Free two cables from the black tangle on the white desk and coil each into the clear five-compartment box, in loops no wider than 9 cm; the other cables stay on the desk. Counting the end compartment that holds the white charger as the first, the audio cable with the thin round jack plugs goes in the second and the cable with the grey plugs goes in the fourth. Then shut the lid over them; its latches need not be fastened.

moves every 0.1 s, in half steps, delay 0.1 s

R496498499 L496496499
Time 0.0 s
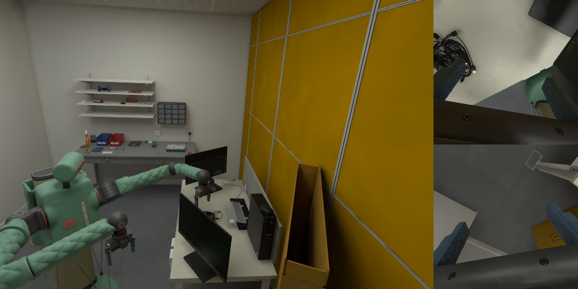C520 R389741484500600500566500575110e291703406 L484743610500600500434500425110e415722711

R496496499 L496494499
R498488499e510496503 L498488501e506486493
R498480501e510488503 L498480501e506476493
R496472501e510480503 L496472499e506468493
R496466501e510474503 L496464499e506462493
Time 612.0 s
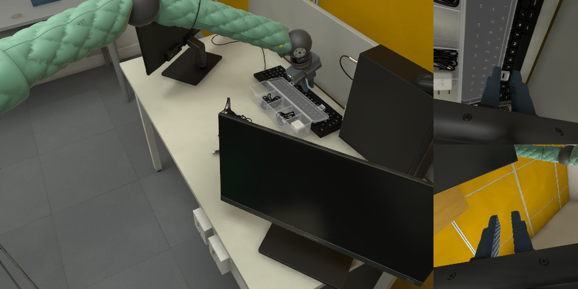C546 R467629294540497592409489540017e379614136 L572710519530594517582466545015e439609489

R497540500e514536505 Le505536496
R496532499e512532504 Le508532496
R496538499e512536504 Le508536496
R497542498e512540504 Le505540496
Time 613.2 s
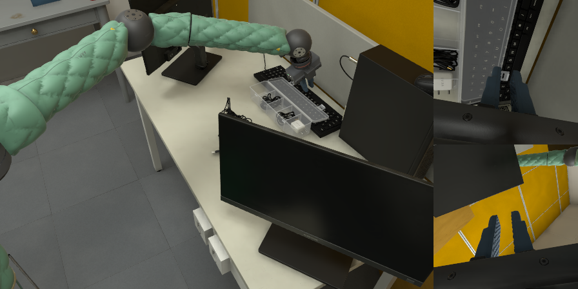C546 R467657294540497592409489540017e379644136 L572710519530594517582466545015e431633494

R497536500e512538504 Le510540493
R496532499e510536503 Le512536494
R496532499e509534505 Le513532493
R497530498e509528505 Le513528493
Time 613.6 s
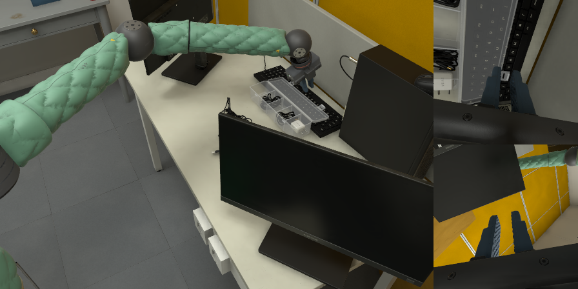C546 R467665294540497592409489540017e379653136 L572710519530594517582466545015e430642495

R498530499e512526504 Le515524494
R497528500e512524504 Le515524494
R497522500e512522504 L498496499e515520494
R497520500e511520506 Le515518491
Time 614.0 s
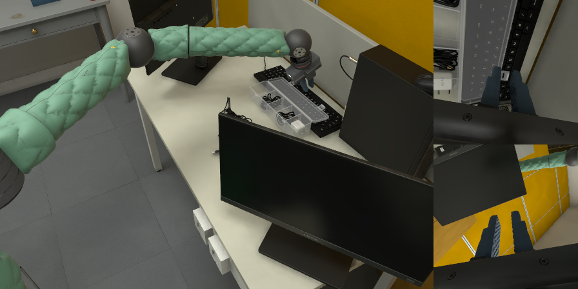C546 R467671294540497592409489540017e379659136 L572710519530594517582466545015e429647495

R497518498e509516505 Le515516491
R496514499
R497510500e510510503 Le515510491
R497506500
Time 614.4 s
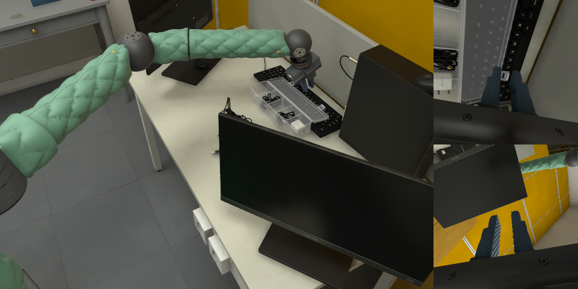C546 R467675294540497592409489540017e379662136 L572710519530594517582466545015e429649495

R498506499 L496498499
hold
hold
hold
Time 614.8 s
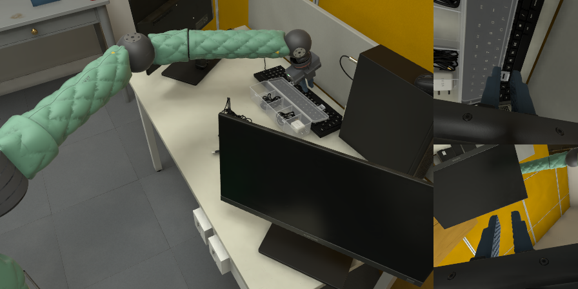C546 R467676294540497592409489540017e379663136 L572710519530594517582466545015e429650495

L506516502494500511500
L512534507489500521500
L516540505485500526500
L512536507486498525500
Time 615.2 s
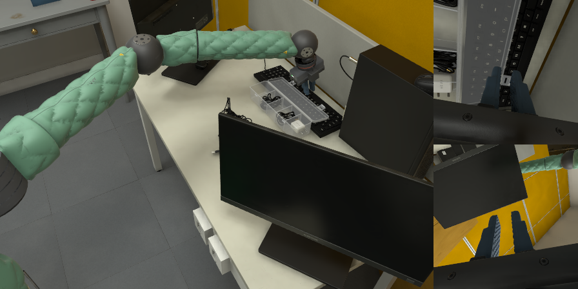C546 R467676294540497592409489540017e379663136 L574717521518598510586480547015e441649488

L508532506489500521500
L505528504491500518500
L502524501494500511500
R496498499 L501520498
